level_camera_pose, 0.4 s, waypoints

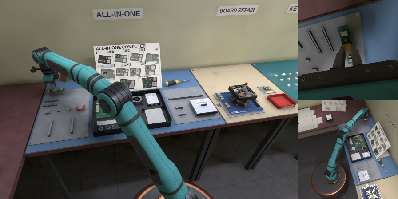R -564 736 938, 0 100 0, -21 0 98, 17. Camera 786, 2 65 76, 100 -3 0
R359684484500600500479500598017

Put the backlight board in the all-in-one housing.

R391677464500600500479500598000
